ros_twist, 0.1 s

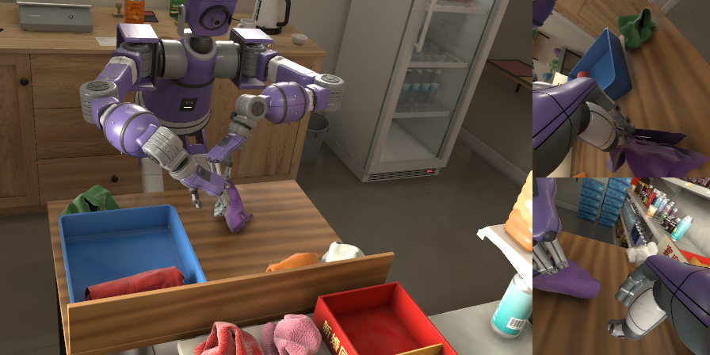R 627 -114 131, -16 14 -98, 38 92 7, 30, tips 15 24 124, 21 69 126, 4 69 126, -12 70 122. L 505 -33 111, 26 12 -96, -25 97 6, 0, tips 14 -39 124, 26 -47 125, 3 -50 127, -13 -47 121. Base. Camera 1686 -533 927, -75 40 -52, 38 91 16

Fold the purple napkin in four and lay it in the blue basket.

right_twist: {linear: {x: 0.003, y: -0.032, z: 0.080}, angular: {x: 0.05, y: 0.30, z: -0.51}}
right_gripper: {position: 0.031}
right_thumb: {thumb_x: 0.000, thumb_y: 0.000, thumb_z: 0.000}
right_index: {index_x: 0.000, index_y: 0.000, index_z: 0.000}
right_middle: {middle_x: 0.000, middle_y: 0.000, middle_z: 0.000}
right_ring: {ring_x: 0.000, ring_y: 0.000, ring_z: 0.000}
left_twist: {linear: {x: 0.014, y: 0.078, z: 0.120}, angular: {x: -0.21, y: 0.03, z: 0.45}}
left_gripper: {position: 0.000}
left_thumb: {thumb_x: 0.000, thumb_y: 0.000, thumb_z: 0.000}
left_index: {index_x: 0.000, index_y: 0.000, index_z: 0.000}
left_middle: {middle_x: 0.000, middle_y: 0.000, middle_z: 0.000}
left_ring: {ring_x: 0.000, ring_y: 0.000, ring_z: 0.000}
cmd_vel: {linear: {x: 0.000, y: 0.000}, angular: {z: 0.00}}
